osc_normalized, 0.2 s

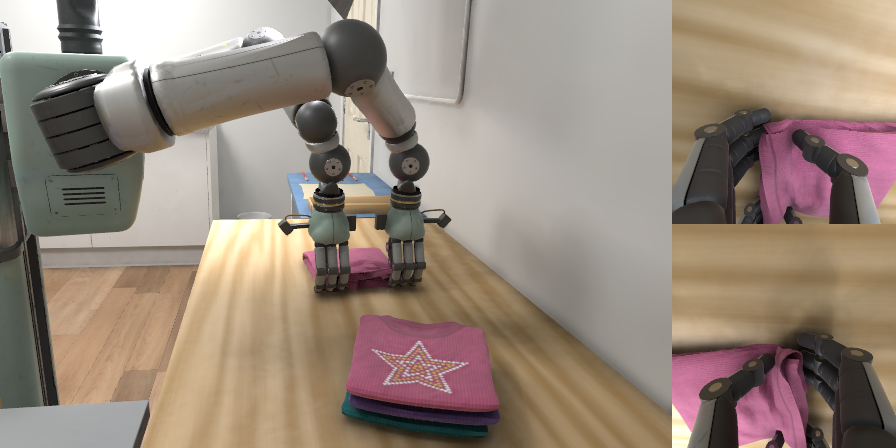R 608 -95 19, 0 7 -100, -12 -99 -7, 25, tips 0 -19 142, 23 24 146, 0 23 146, -23 24 146. L 459 -77 19, 2 6 -100, 12 99 6, 24, tips 0 18 142, 23 -24 146, 0 -24 146, -23 -23 146. Base. Camera 131 -982 398, 34 90 -27, 94 -35 3

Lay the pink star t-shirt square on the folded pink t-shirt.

[0.004, 0.015, 0.002, 0.000, 0.000, 0.000, 0.56, 0.000, 0.013, -0.004, 0.000, 0.001, 0.008, 0.000, 0.000, 0.000, 0.000, -0.007, 0.000, 0.001, 0.011, 0.001, 0.000, 0.000, 0.000, 0.56, 0.000, -0.014, 0.001, 0.000, 0.000, 0.000, 0.000, 0.000, 0.000, 0.000, 0.000, 0.000, 0.000, 0.000, 0.000]
